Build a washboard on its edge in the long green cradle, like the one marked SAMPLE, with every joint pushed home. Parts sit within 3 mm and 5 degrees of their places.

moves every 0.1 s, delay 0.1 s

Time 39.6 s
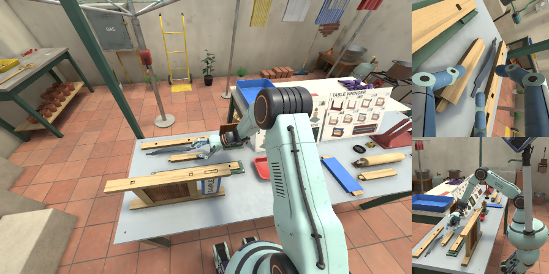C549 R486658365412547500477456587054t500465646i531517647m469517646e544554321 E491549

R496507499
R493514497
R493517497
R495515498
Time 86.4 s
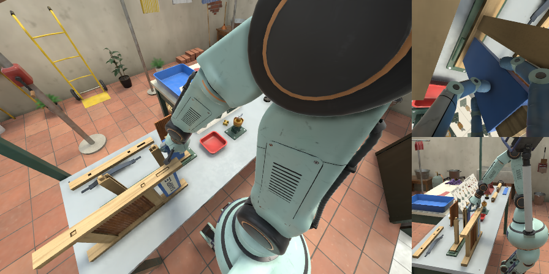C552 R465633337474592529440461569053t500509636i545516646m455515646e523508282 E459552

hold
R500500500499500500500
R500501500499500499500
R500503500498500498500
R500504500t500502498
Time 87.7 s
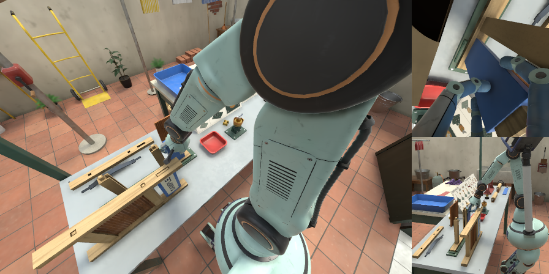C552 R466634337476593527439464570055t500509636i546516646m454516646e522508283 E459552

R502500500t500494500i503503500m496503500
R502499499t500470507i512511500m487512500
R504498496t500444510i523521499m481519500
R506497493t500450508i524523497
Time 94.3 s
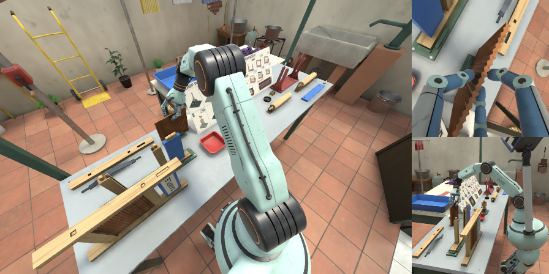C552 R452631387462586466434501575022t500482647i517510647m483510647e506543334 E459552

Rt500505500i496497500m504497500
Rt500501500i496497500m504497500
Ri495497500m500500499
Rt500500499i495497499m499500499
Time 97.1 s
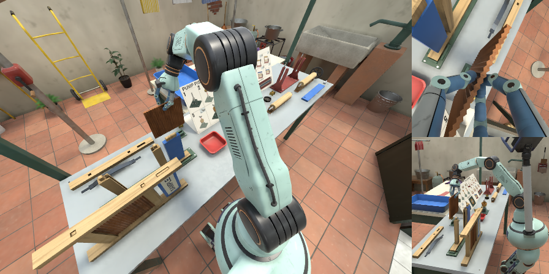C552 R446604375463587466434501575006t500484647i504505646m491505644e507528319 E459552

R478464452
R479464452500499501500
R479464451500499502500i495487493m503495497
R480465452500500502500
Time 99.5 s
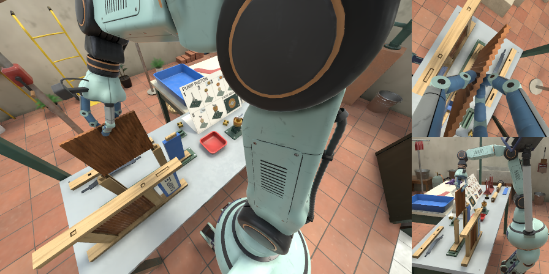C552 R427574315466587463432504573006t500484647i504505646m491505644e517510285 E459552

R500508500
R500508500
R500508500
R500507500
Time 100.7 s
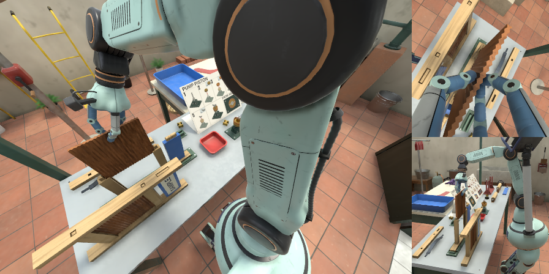C552 R427582315466587463432504573006t500484647i504505645m490505644e516510286 E459552

R499528501
R499530501
R500532500
R500531500
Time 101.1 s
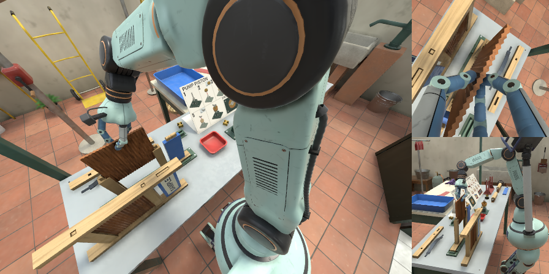C552 R427594315466587463432505573006t500484647i504505645m490505644e514511288 E459552

R500531500500500500500
R500531500
R500532500
R500531500
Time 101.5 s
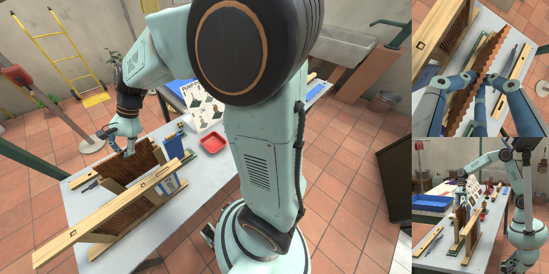C552 R427608315466586463432505573006t500484647i504505645m490505644e510513291 E459552

R500529500
R501526500
R501519500
R500513500
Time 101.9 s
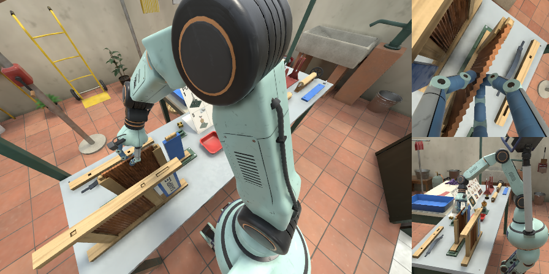C552 R427621315467587463432505573006t500484647i504505645m490505644e505516295 E459552

R500508500
R500508500
R500507500
R500506500
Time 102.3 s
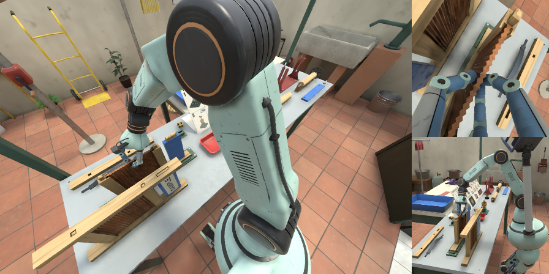C552 R427625315466587463432505573006t500484647i504505645m490505644e503517296 E459552

R500503500
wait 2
Rt500508497i497495498m500497500
R500501500t500500501i499500500m500500501
R500500500t500498500i502501500m498501500
R500500499t500496500i504502500m496502500
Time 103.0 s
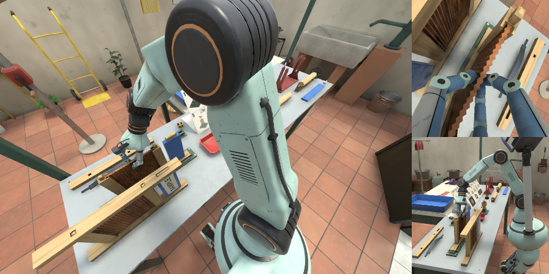C552 R427625315466587463432505573007t500483647i505505646m491505644e503518296 E459552

R500499499t500490499i516507500m489506501
R500498500t500489499i518508501m488507502
R502494502t500495499i513505501m492505502
R504491504t500501500
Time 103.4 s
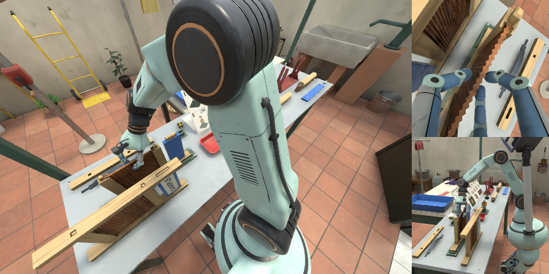C552 R427624315466587463432505573028t500474647i516511646m482510645e503517296 E459552

R505489505
R505487506
R506482508
R508479509
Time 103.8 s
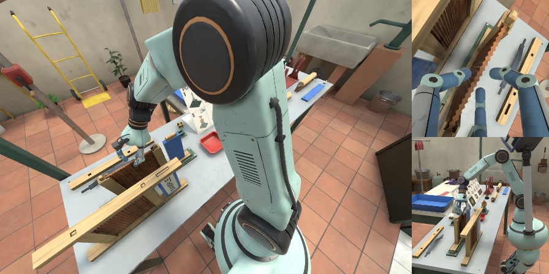C552 R429619317466587463432505573034t500475647i522512646m479512646e507515295 E459552

R508481508
R506486506
R502493503
R500498501
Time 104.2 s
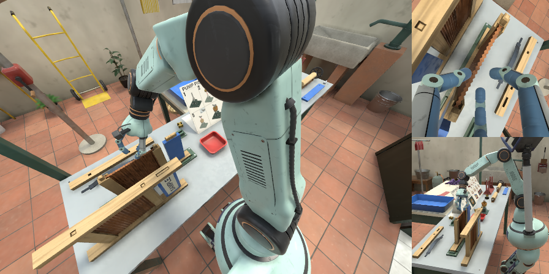C552 R432611320466587463432504573034t500475647i522513646m479512646e510514293 E459552

hold
hold
R491498504500498502500t500494500i505503500m494503500
R480497510500496504500t500490500i509505500m491505500
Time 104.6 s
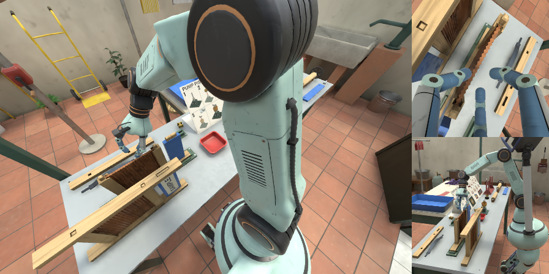C552 R432611320466587463432505573034t500475647i522513646m479512646e510514293 E459552

R468502516501495505500
R461510519501493506500i505503500
R458522519502492507500
R458533518502492507500
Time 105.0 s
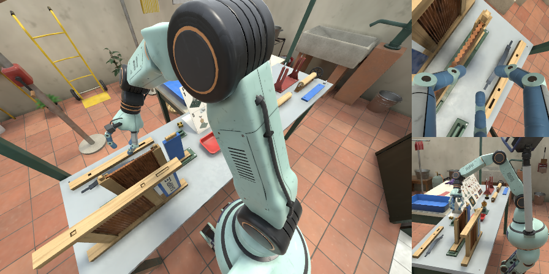C552 R417613327463584460425498566053t500465647i530517646m470517646e497523303 E459552

R459538517502492507500
R460539516503492508500
R461540515503492508500
R461542515503493508500
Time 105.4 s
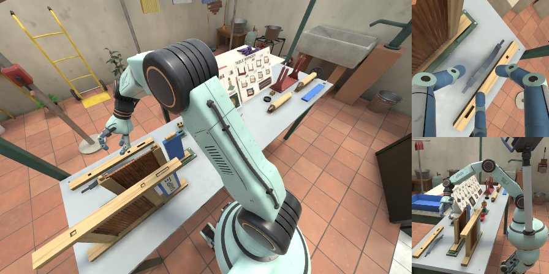C552 R402627334461582458418490557054t500465647i531518646m470517646e486535311 E459552

R462542515504493509500
R463542514504493509500
R467539512504494509500
R472534510503495508500
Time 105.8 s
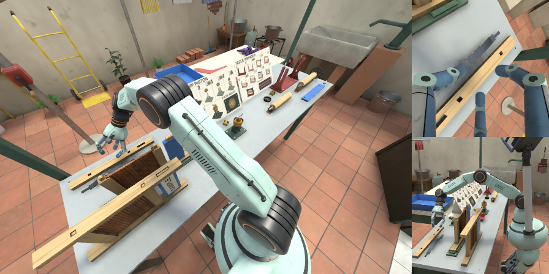C552 R383647340456579457414477545054t500465647i531518646m470517646e471561320 E459552

R479525507503496507500
R487516504502498505500
R494508502
R498503501501500501500
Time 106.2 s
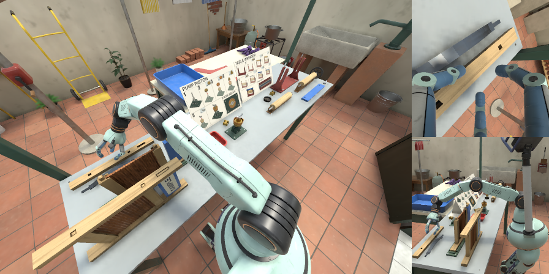C552 R375657343452577457414468539054t500465647i531518646m470517646e468572322 E459552

hold
hold
R497507499
R494515498
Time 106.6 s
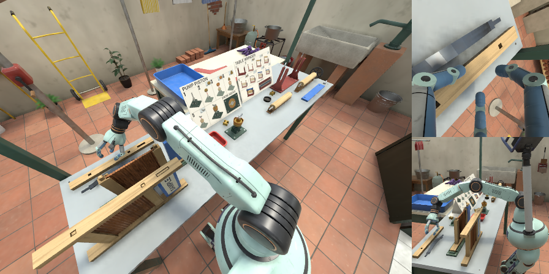C552 R375657343452577457414468539054t500465647i531518646m470517646e467573322 E459552

R494518498
R496516499
R498514500
R499514500
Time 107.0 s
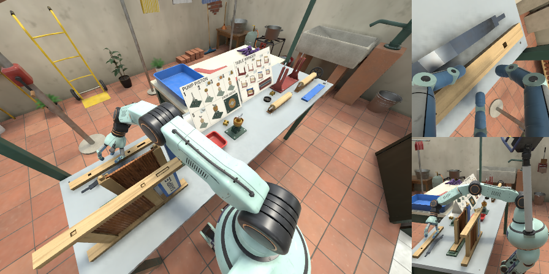C552 R373664342452577457414468539054t500465647i531518646m470517646e466578322 E459552

R500513500500500499500
R500511500t500501500i496498500m504498500
R500506500
R500503500t500501500i496498500
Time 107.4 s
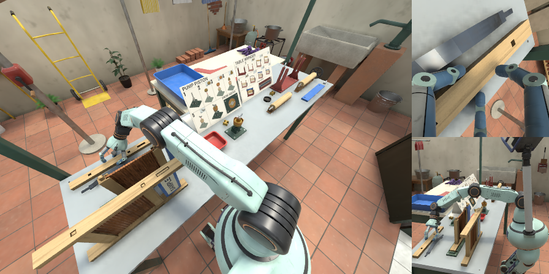C552 R373669342453577457413469539052t500465647i529517646m471516646e465582323 E459552

R500502500i496498500m504498500
Ri496498500m504498500
Ri496498500
Ri496498500m504498500
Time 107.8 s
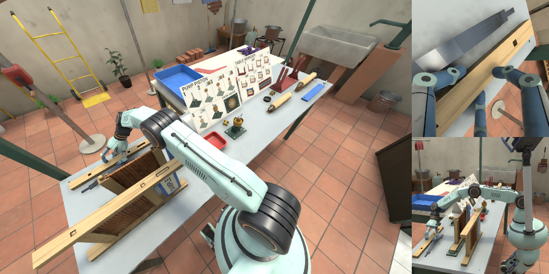C552 R373670342453577457413469539044t500466647i524514646m475514646e465582323 E459552

Ri496497500m499500500
Ri496497500
Ri496497500
Ri496498500
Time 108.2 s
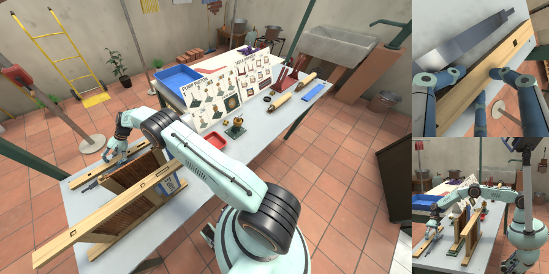C552 R373670342453577457413469539041t500466647i520511647m475515647e465582323 E459552

Ri496498500
Ri496498500
Ri496498500
Ri496498500
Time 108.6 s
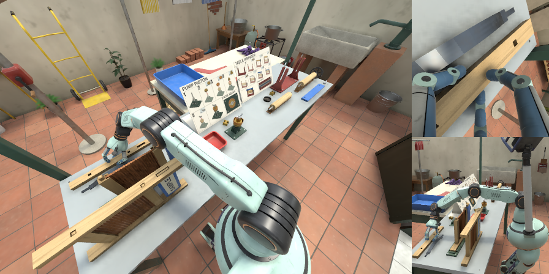C552 R373670342453577457413469539038t500466647i516509647m475515647e465582323 E459552

Ri496497500
Ri496497500
Ri495497500
Ri495498500
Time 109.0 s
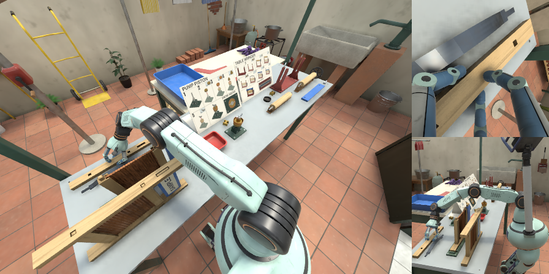C552 R373670342453577457413469539034t500466647i511506647m475515647e465582323 E459552

Ri495498500
Rt500503499i496498498m503498499
Rt500507498i492496495m508496497
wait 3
Rt500507498i492496495m506495498
Ri491495494m507494497
Rt500508498i490495494m508494497
Rt500509497i490494494m509493496
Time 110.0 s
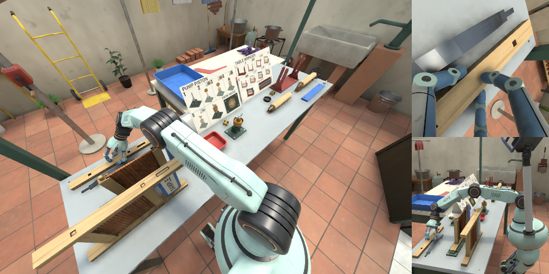C552 R373669342452577457414468539029t500467646i508504645m478514646e465582323 E459552

R500499501t500510497i490494494m510493496
R500495501500500500500t500511496i489494493m511492495
R500489501498500502500t500509497i493496496m509493496
R502482501496500504500t500508498i500500501m508493497
R504474501495500506500i502501502
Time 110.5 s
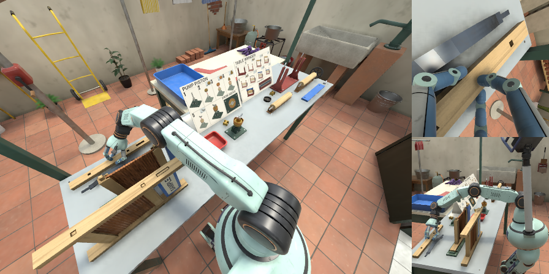C552 R373665343450574455415467540025t500468646i503501643m478514646e466580324 E459552

R507467500494500507500t500509498i501501501m509490496
R516462496495500505500i494497495
R526458493496499501500t500510496i492496494m510489494
R533453489i493496495
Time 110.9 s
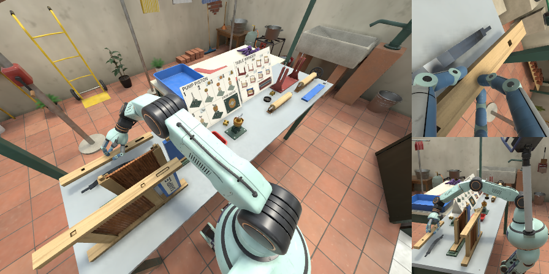C552 R380649341445567450417464543024t500468646i501501642m478514646e472565324 E459552

R537453487i496498498m511489494
R539453486t500511497i499499500
R539454486
R540454485
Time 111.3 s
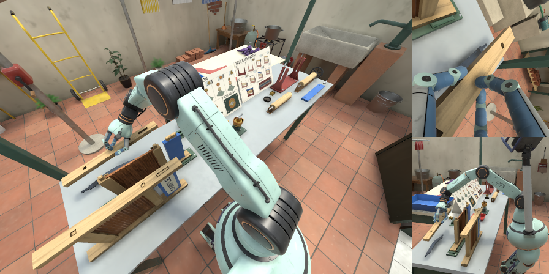C552 R396629335445567450417464543023t500468646i499499641m478514646e484541317 E459552

R542454484500499500500i501500501m510488494
R542456483500500501500
R542458483
R540463483500500500500
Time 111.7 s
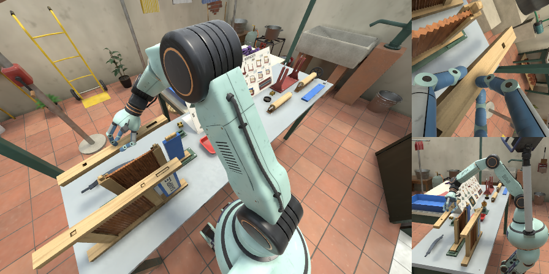C552 R411612329444566450418463543023t500468646i500500641m478514646e496527309 E459552

R538469483500500501500i500501500m510487493
R529481485
R520491489500500500500i501501501m509486494
R510497495
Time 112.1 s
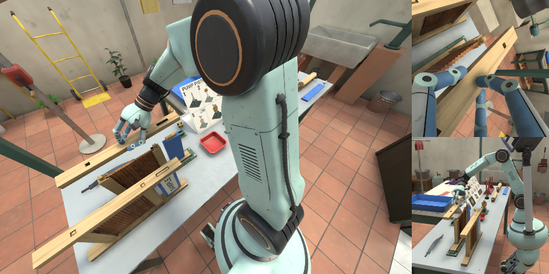C552 R427601322442566451419461544023t500468646i500500642m478513645e511515297 E459552

hold
R500500500i495497497m509489495
Ri497499498m509488494
R501500499
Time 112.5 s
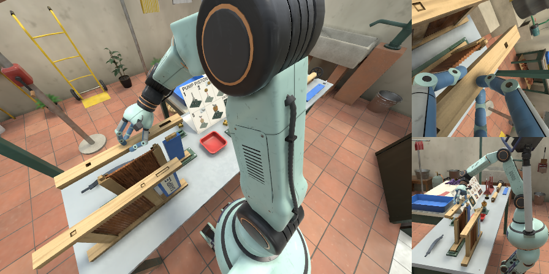C552 R427601322442566451419462544023t500467646i500500642m478513646e512514296 E459552

R503503497499500499500
R505507494498499498500i501500500m509487494
R505510493498499498500
R505510493
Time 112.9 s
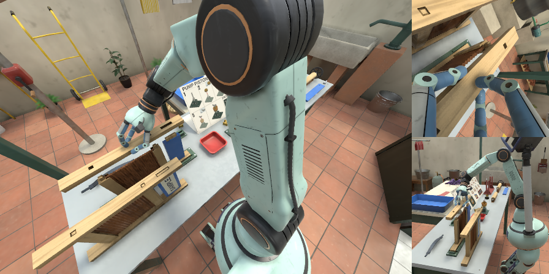C552 R429603320444566450418464544023t500467646i499500641m478513646e512514296 E459552

R505509493499500499500
R505508494498500499500i496498498m510489495
R503507497499500499500i499500499m509488494
R501507499
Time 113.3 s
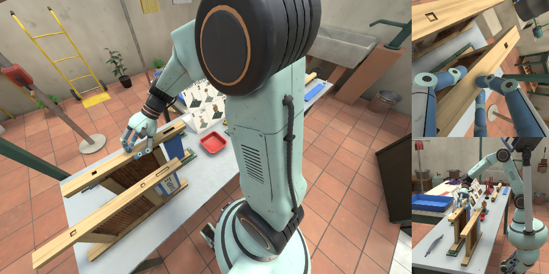C552 R431607317445565448417466545023t500468646i499500641m477513646e511515297 E459552

R500506500
R500506500
R501506500
R501507500
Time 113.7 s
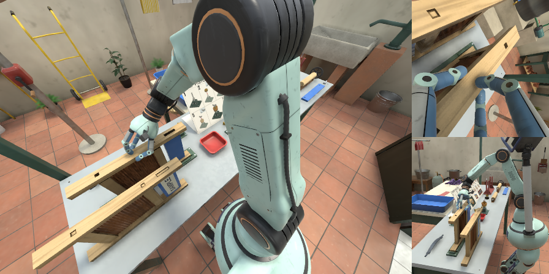C552 R431610317445566448417466545023t500468646i499500640m478513645e510515298 E459552

R500507500i497498498m510489495
R500508500t500512496i500500501m509488495
R500507500
R500506500
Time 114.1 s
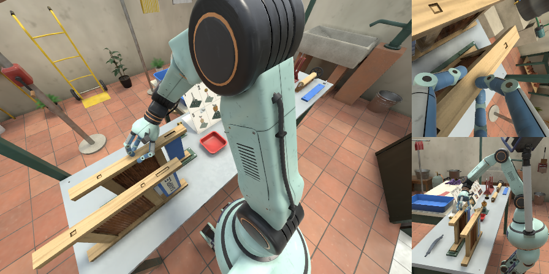C552 R431613317445566448417466545023t500468646i499500641m478513646e509516299 E459552

R500505500
R500504500
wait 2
Rt500506498i499499500m505493497
R499502500t500501500i499500500m501499500
R499501500t500498500i502501500m498501500
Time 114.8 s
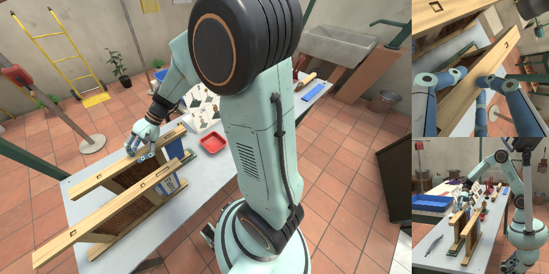C552 R431613317445565448417466545023t500468646i500501641m478514646e509516299 E459552

Rt500496500i504502500m496501500
R500500499t500491500i515508503m492503500
R501498500t500491500i526515505m491503501
R503494503t500496500i524514505m495502501
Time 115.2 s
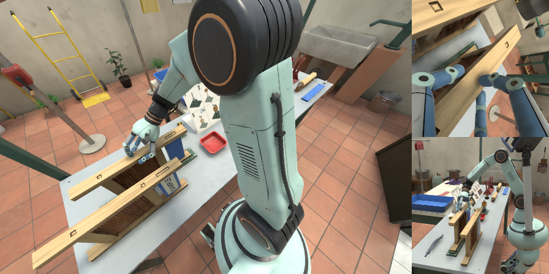C552 R431613317445566448417466545043t500459646i513508643m471517646e509516299 E459552

R506492506t500503500i517509503
R509490508t500507500i508504501
R511487510i504502501
R513479513
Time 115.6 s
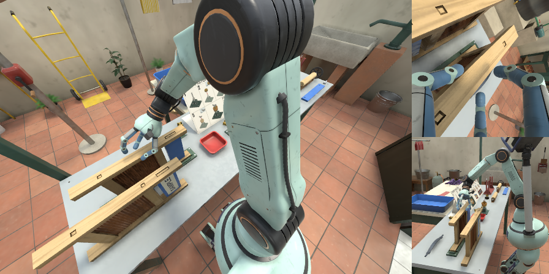C552 R435609320445566448417466545054t500464646i529517646m469518647e512515298 E459552

R515471514
R516468514
R516468514
R512475511
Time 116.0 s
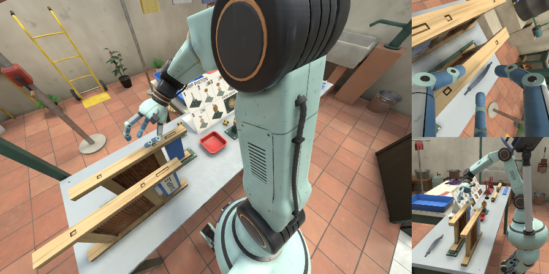C552 R441596327445566449417466545054t500465646i530517647m469518647e517512295 E459552

R508483508
R503492504
hold
R500500500
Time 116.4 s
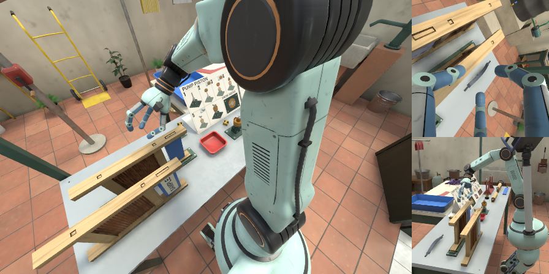C552 R443591329445566448417466545054t500465646i530517647m469518647e518512294 E459552

R500500500
hold
hold
hold
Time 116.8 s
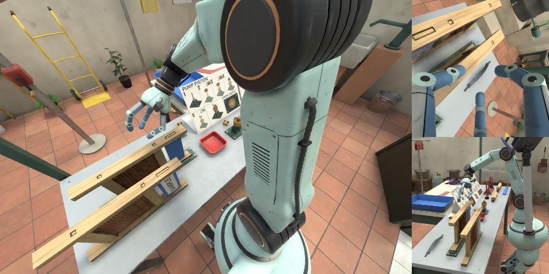C552 R443591329445566448417466545054t500465646i530517647m469518647e518512294 E459552

hold
hold
hold
hold
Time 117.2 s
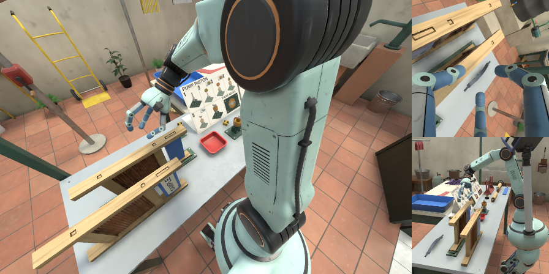C552 R443591329445566448417466545054t500465646i530517647m469518647e518512294 E459552

done
